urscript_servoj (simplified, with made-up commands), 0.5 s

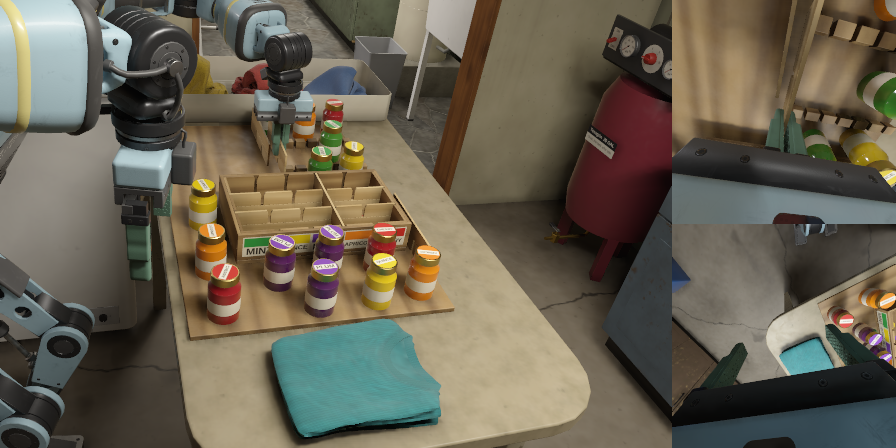R joints 16 123 31 124 124 -83 45, 379 -324 1040, 0 0 -100, 0 100 0, 110. L joints 119 55 -95 103 88 -83 -28, 513 294 838, 0 -1 -100, 97 23 0, 3. Torso joints 358. Base. Camera 505 -909 1470, 10 83 -55, 99 -3 13
right: servoj([0.2829, 2.1395, 0.5409, 2.1716, 2.1555, -1.4469, 0.7900])
right: rq_move(0)
left: servoj([2.0722, 0.9552, -1.6582, 1.8046, 1.5345, -1.4566, -0.4861])
left: rq_move(247)
set_torso([0.358])
set_base([0.000, 0.000, 0.0000])

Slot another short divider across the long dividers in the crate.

right: servoj([0.2848, 2.1404, 0.5424, 2.1706, 2.1574, -1.4486, 0.7898])
left: servoj([2.1909, 0.7541, -1.6115, 1.7464, 1.6342, -1.5697, -0.3361])
left: rq_move(255)
set_torso([0.357])
set_base([0.000, 0.000, 0.0001])
